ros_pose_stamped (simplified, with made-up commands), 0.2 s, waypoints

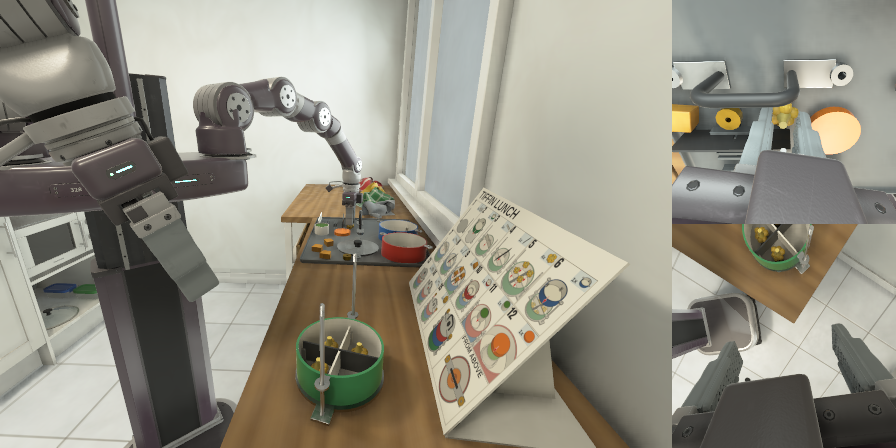R 484 -5 1120, -2 36 -93, 100 4 0, 94. L -80 701 900, 0 0 -100, 61 -80 0, 24. Base. Camera 797 -52 1250, -75 58 -30, 61 79 1
right_pose: {position: {x: 0.4837, y: -0.0054, z: 1.1202}, orientation: {x: -0.681, y: -0.709, z: -0.127, w: 0.133}}
right_gripper: {position: 0.0940}
left_pose: {position: {x: -0.0805, y: 0.7015, z: 0.9001}, orientation: {x: 0.948, y: 0.319, z: 0.000, w: 0.000}}
left_gripper: {position: 0.0242}
base: {forward: 0.0000, left: 0.0000, turn_left: 0.000}

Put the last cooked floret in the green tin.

right_pose: {position: {x: 0.4837, y: -0.0053, z: 1.1201}, orientation: {x: -0.681, y: -0.709, z: -0.127, w: 0.133}}
left_pose: {position: {x: -0.0799, y: 0.7016, z: 0.8999}, orientation: {x: 0.948, y: 0.319, z: 0.000, w: 0.000}}
left_gripper: {position: 0.0072}
base: {forward: 0.0001, left: -0.0001, turn_left: 0.000}
